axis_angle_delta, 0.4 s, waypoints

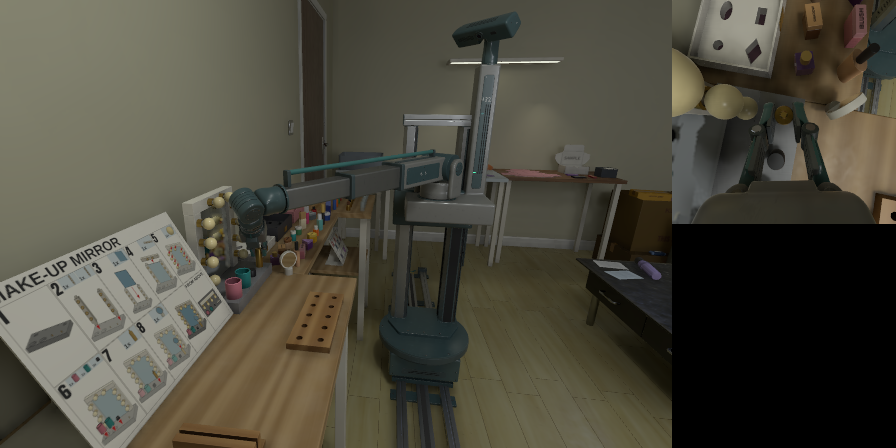R 629 -587 87, -60 -14 -79, -23 97 1, 20. Base. Camera 1605 -189 492, -94 -15 -29, -16 99 1

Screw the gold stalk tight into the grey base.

position: -0.1 0.0 0.0; rotation: 0.69 -0.42 0.59 0.1; gripper: 3.5
